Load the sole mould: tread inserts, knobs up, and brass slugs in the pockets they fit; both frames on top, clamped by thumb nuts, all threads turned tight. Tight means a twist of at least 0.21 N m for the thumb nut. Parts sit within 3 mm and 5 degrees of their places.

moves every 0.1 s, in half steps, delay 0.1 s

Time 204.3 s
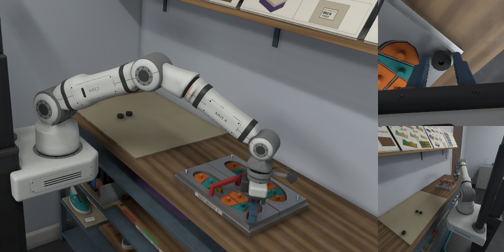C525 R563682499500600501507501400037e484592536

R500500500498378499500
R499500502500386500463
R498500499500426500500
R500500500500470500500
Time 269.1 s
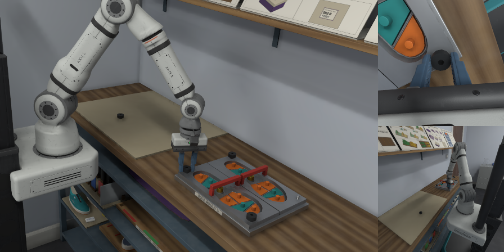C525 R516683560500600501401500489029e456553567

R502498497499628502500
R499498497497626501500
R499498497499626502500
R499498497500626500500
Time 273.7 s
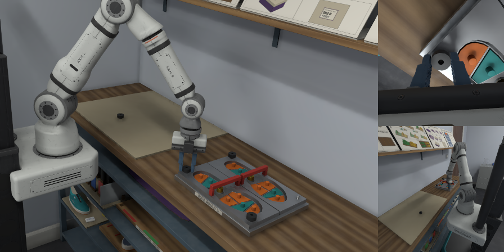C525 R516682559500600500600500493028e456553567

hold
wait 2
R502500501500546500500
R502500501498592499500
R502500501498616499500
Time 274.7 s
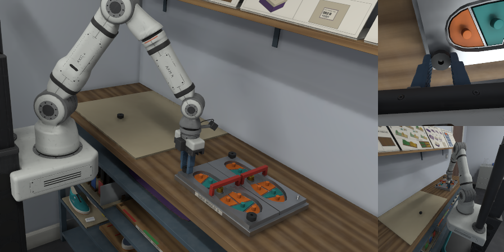C525 R516682559500600500547500412027e456553567

R503500499500620500500
R503500499500620500500
R503500499500620500500
R503500499500620500500
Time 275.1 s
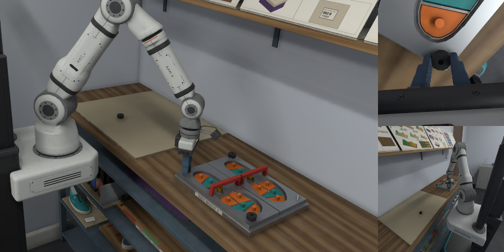C525 R516682559500600500467500406027e456553567

R503500499500620500500
R501498498500620500500
R501498498500620500500
R501498498500620500500
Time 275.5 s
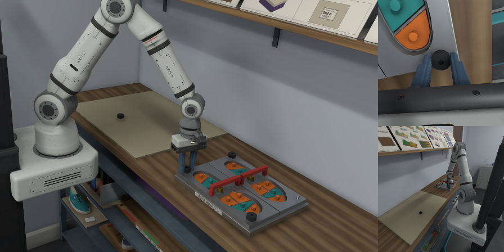C525 R516682559500600500408500461027e456553567

R501498498500620500500
R501498498500620500500
R501498498499618502500
R501498498499618502500
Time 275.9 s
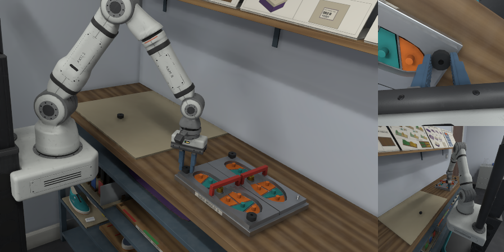C525 R516682559500600500409500542027e456553567

R501498498500612500500
R501498498500576500500
R501498498500534500500
hold
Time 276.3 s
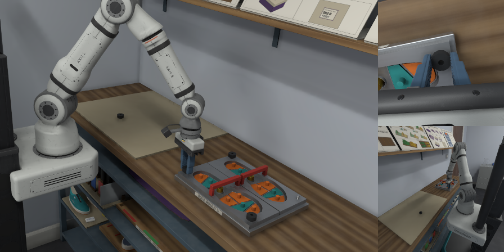C525 R516682559500600500450500586028e456553567

hold
R501498498500526500500
R501498498500544500500
R501498498500538500500
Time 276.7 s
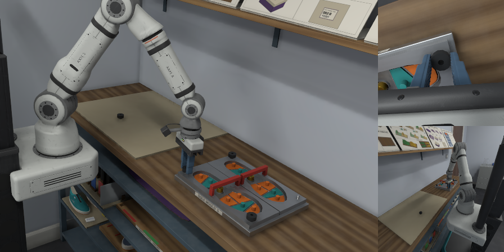C525 R516682559500600500459500591029e456553567

hold
hold
hold
R501500498498502499510
R501500498498502499508
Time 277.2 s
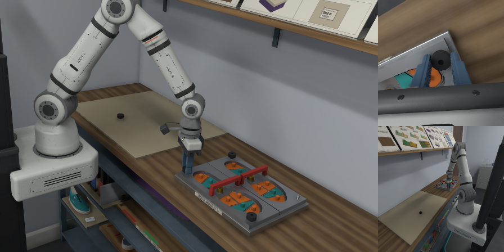C525 R516682559500600500470499595029e456553567

hold
hold
hold
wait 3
R499478502
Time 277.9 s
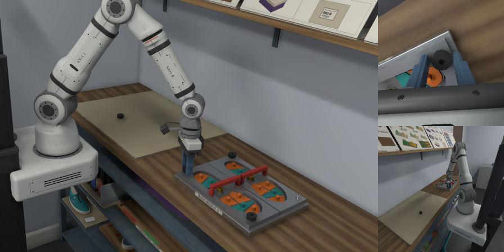C525 R516682559500600500471500596037e456553567

R498456503500498500500
R488438519500484500500
R478438536500468500500
R469452554500446500500
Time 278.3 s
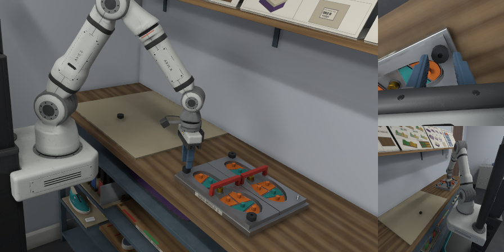C525 R515675560500600500467500594037e451550569

R464470562502428501500
R463488564502418501500
R462496566500418500500
R459500566500418500500
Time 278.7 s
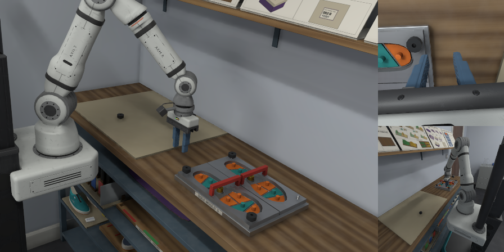C525 R508668572500600500429500570037e441545574

R459498566502424501500
R465498556502444501500
R473500544502470501500
R484500525500488500500
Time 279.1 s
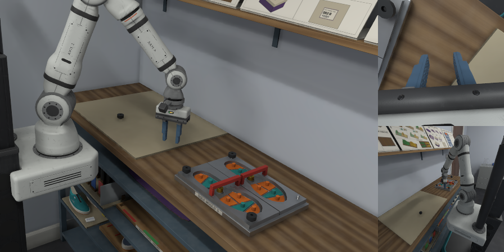C525 R500668585500600500404500526037e435543578

hold
hold
hold
hold
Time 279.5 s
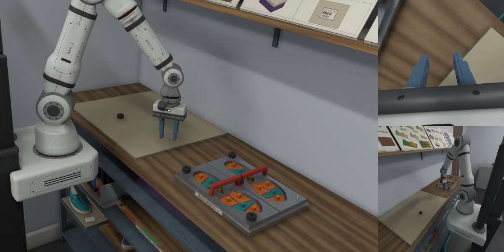C525 R498668588500600500402500521037e433542579

hold
B495500507
B487500518
B477499535
R496498500 B468499552
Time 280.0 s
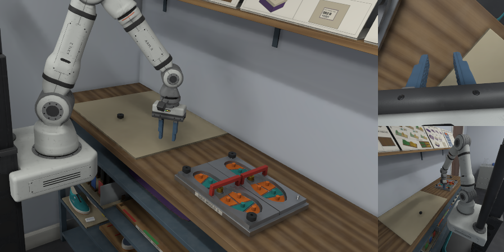C525 R496668588500600499402500520037e432543578

B460499569
R499500502 B453498584
R499500502 B447497598
B444496610
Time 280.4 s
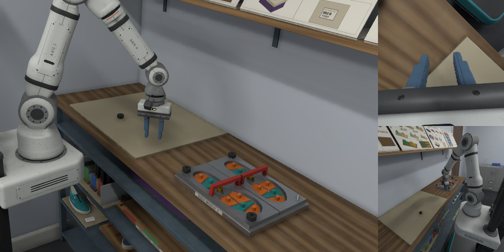C525 R482668588500600500400500510037e419542572

B443496616
R500500500500498500500 B443495619
R500500500 B446493621
B450493618
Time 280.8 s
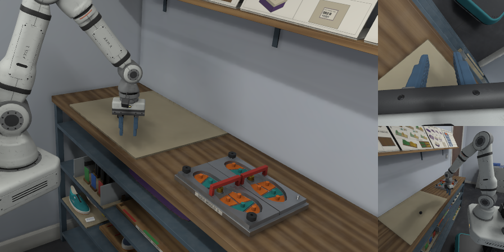C525 R459668590500600500401500489037e401543561

R500500503 B457492609
B461489588
R507500492 B470491567
B482493546
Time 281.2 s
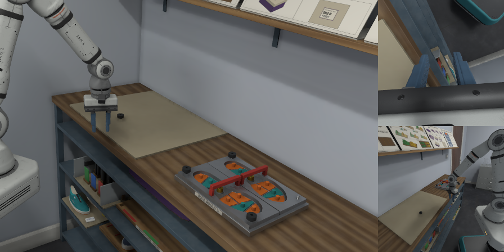C525 R435668593500600500406500467037e385543552

R499502507500502500500 B490490519
R509502496501502502500 B496488500
R505500496 B498489491
B498489480
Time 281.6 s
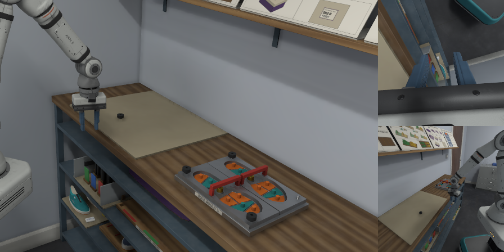C525 R427668595500600500408500460037e380543550

B498489466
B499488453
R502500499 B499488441
B499488433
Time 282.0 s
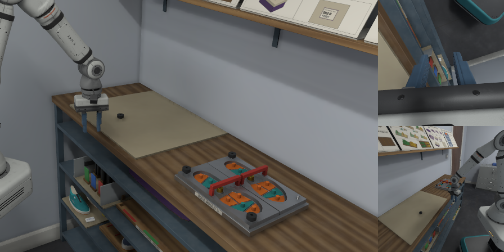C525 R430668591500600500407500464037e381543549

B499488423
B499487413
B499486404
R500500500500502500500 B499486398
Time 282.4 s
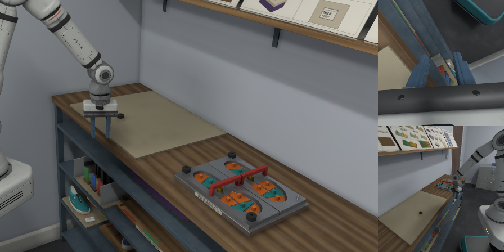C525 R440668580500600500402500478037e386543545

R502500499 B500485393
B499485390
B499484384
B499482384
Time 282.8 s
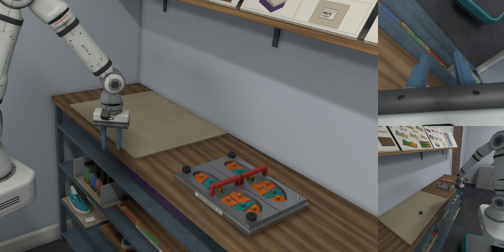C525 R453668560500600500400500501037e391543538

B498482382
B496482381
R494496498 B497479382
B500476391
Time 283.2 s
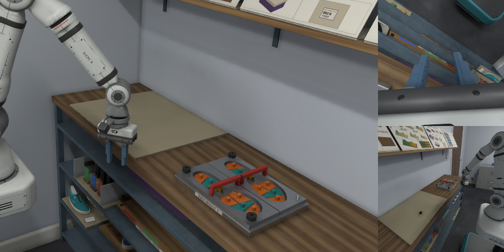C525 R459668535500600500404500526037e395543530

B497479398
R491496505 B497478397
B500473408
B500475413
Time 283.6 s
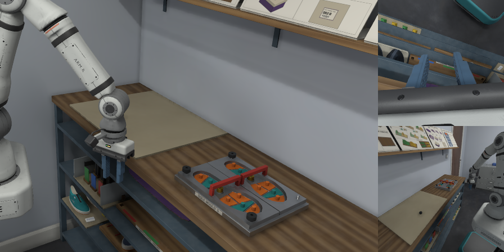C525 R461667511501600500412501548037e398543520

B500475415
B503472424
B505472435
B504474445
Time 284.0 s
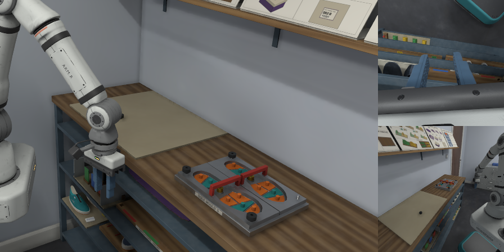C525 R458668492500600500422500563037e397543513

R494496508 B504472459
R502500500500498500500 B505470476
R504502500 B503471485
hold
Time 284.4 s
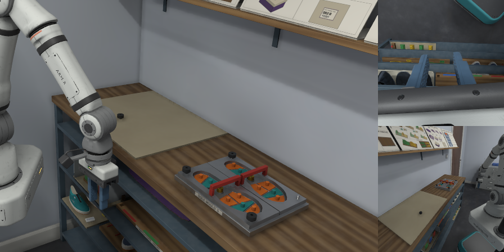C525 R456668482500600500429500571037e397543509

hold
hold
hold
hold
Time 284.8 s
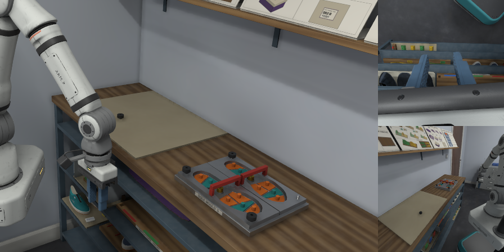C525 R456668481500600500430500571037e397543509

hold
B501500501
B506500508
B515500521
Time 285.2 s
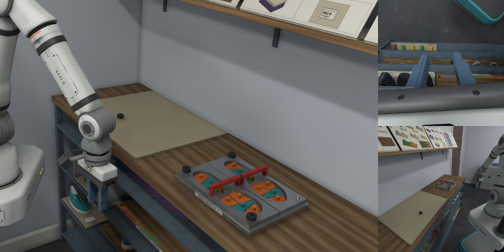C525 R456668481500600500430500571037e397543509

B526501539
R504502502 B534502561
R502500504 B541504579
B547506594
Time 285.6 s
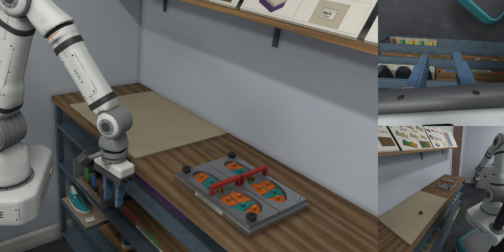C525 R468668488500600500426500567037e406543511

B552508605
B554508610
R500500502500498500500 B554509612
R498500500 B553512607
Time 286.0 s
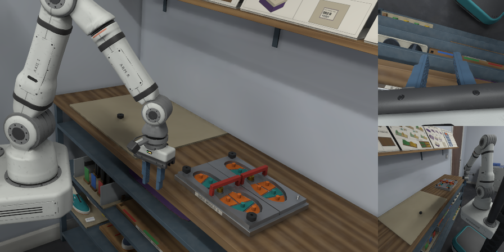C525 R493668513500600500414500551037e426543523

B550513596
B543512582
B536515561
R498498499500502500500 B528518535
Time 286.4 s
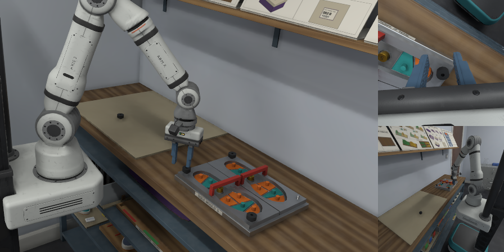C525 R512668546500600500404500528037e445543541

B517518522
hold
hold
hold
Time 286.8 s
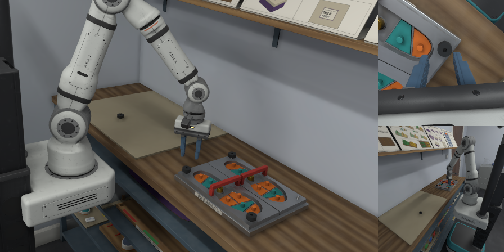C525 R517668557500600500403500523037e452543549

R501500498
hold
hold
hold
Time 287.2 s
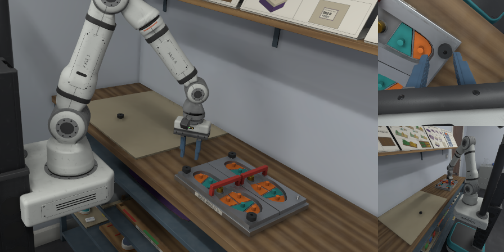C525 R517668556500600500403500523037e452543548

R489500519500494500506 B500500500
R474500543500482500500
R456500574500458500500
R445500593501434498500
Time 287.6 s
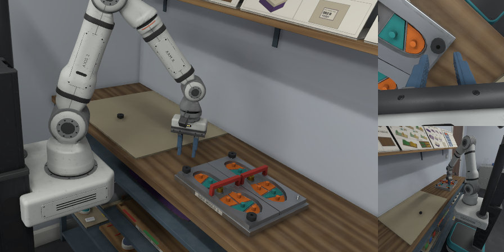C525 R513668561500600500401500515042e451542549

R438500605500418500500
R435500610500412500500
R434498612502410501500
R434498612502410501500
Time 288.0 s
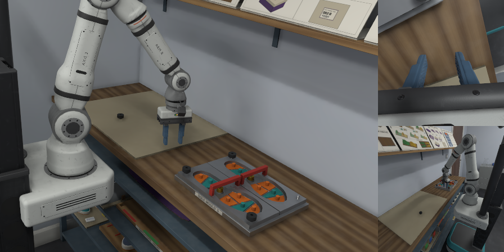C525 R500668582501600499409500460043e444541555

R434500612502410501500
R433502613502410501500
R433500613502410501500
R433500613501410503500
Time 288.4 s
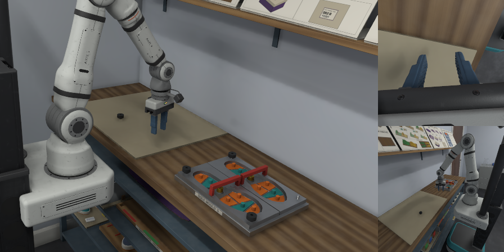C525 R486668605501600499450500414043e440541561

R434500614501408503500
R435500613501408503500
R435500613502410501500
R434500614502410501500
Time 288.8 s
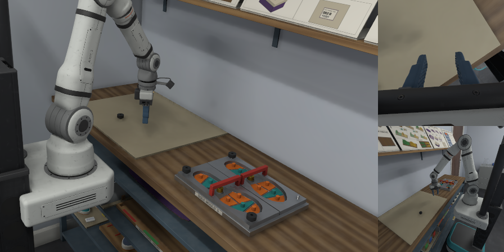C525 R473668627501600499511499401043e439542570

R434500614502410501500
R434500614502410501500
R434502614502410501500
R434506614501410503500
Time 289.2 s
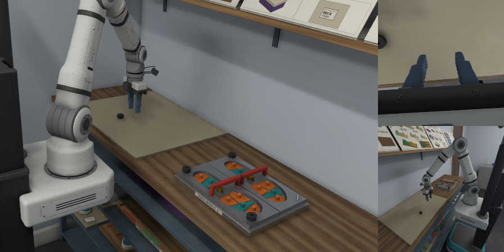C525 R459668649501600500567499426043e436546583

R437514609501414503500
R442522601502422501500
R456528574500446500500
R472532546500470500500
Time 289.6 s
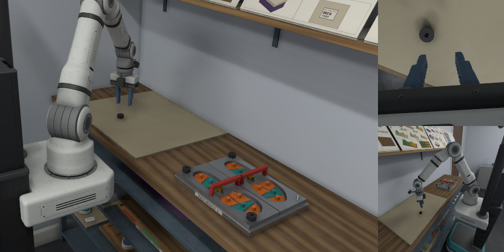C525 R446671670500600500596500473043e433553597

R490522520502488501500
R498508508
hold
hold
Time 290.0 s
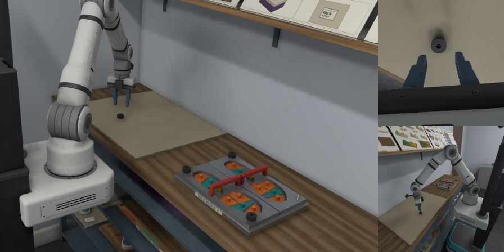C525 R443675674500600500598500482043e432557603

hold
R499518502500508500500
R497538505500516500500
R496556507500516500500
R497556505500512500500
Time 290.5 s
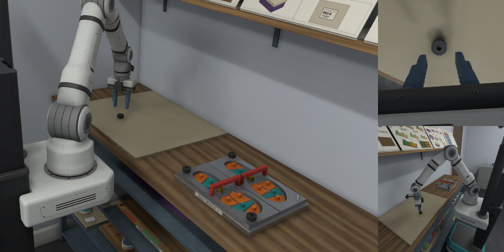C525 R443678675500600500597500476043e433558605

R497548501500508500500
R498534499
R500518500
hold
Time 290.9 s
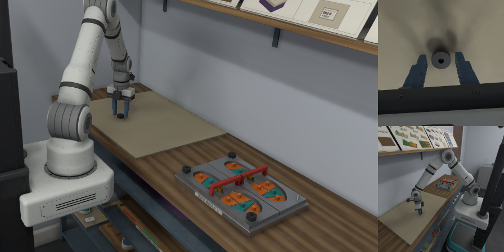C525 R443688675500600500596500470043e433563611

hold
R500500500500500500460
R500500500500500500460
R500500500500500500460
R500498500500500500462
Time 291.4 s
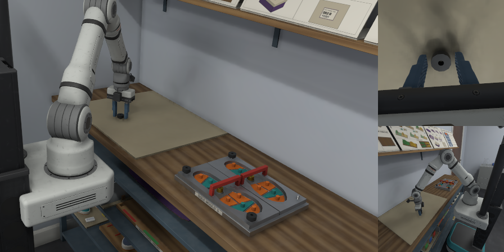C525 R443689675500600500596500470038e433563611

hold
hold
hold
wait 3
R501476498
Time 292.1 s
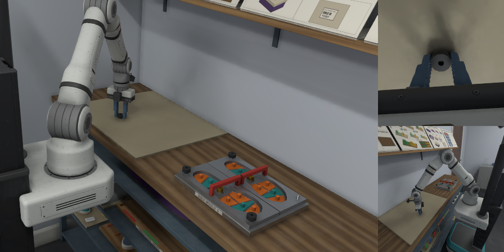C525 R443689675500600500596500470029e433563611

R503450495
R521422480
R541414462500502500500
R568424440500504500500
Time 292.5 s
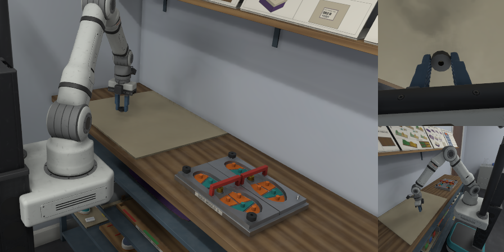C525 R445678673500600500596500470029e433559606

R585446423
R598470414498504499500
R601486411498506499500
R603496410
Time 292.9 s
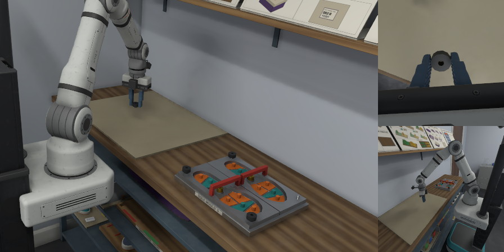C525 R463668658500600500595500468029e438551592

R601500409500504500500
R601500409500504500500
R603500410498506499500
R603500410
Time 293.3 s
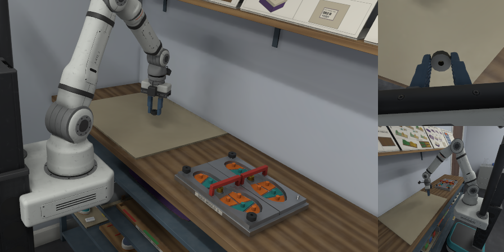C525 R484668640499600501593501464029e445548582

R603502410498504499500
R603500410498504499500
R603500410498506499500
R603502410
